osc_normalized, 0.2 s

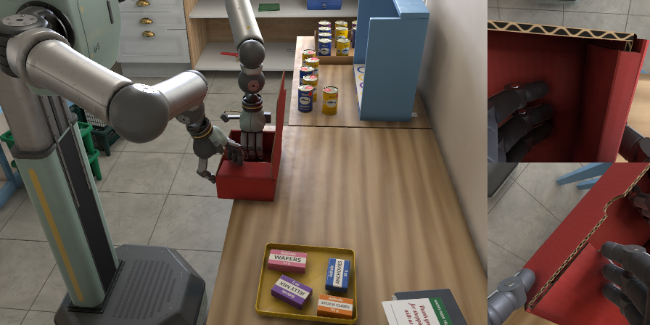R 424 -67 876, 25 26 -93, 63 69 36, 65, tips 0 -42 145, 23 39 146, 0 40 147, -23 41 147. L 487 106 818, 0 -3 -100, 3 100 -3, 34, tips 0 29 145, 23 -28 145, 0 -23 145, -23 -23 145. Base. Camera 647 -1095 1642, -13 80 -58, 99 12 -5

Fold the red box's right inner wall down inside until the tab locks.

[0.015, -0.002, -0.068, -0.158, 0.153, -0.007, -0.02, 0.000, 0.000, 0.000, 0.000, 0.008, 0.002, 0.000, 0.000, 0.000, 0.000, 0.000, 0.000, 0.000, 0.003, 0.000, 0.000, 0.000, 0.000, 0.69, 0.000, -0.006, 0.000, 0.000, 0.000, 0.000, 0.000, 0.000, 0.000, 0.000, 0.000, 0.000, 0.000, 0.000, 0.000]
